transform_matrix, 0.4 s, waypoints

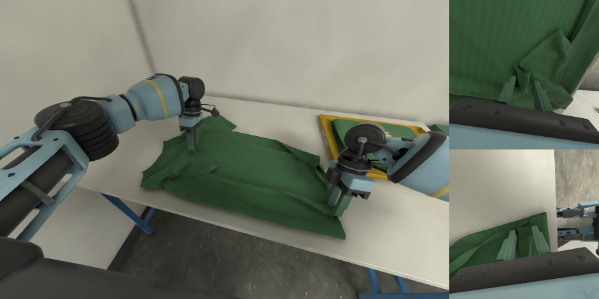R 442 -274 33, -42 2 -91, -90 6 42, 33. L 617 201 46, -30 2 -95, -95 6 30, 35. Base. Head 9 46. Camera 212 12 458, 69 11 -72, 15 -99 0
right matrix: -0.062 -0.903 -0.424 0.442 -0.998 0.059 0.022 -0.274 0.005 0.425 -0.905 0.033; gripper: 0.033
left matrix: -0.064 -0.952 -0.301 0.617 -0.998 0.060 0.021 0.201 -0.002 0.301 -0.953 0.046; gripper: 0.035
base: 0.000 0.000 0.000
head: 0.152 0.798

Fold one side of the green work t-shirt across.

right matrix: -0.063 -0.907 -0.417 0.446 -0.998 0.058 0.023 -0.274 0.003 0.417 -0.909 0.041; gripper: 0.037
left matrix: -0.064 -0.954 -0.293 0.620 -0.998 0.060 0.022 0.202 -0.004 0.293 -0.956 0.055; gripper: 0.036
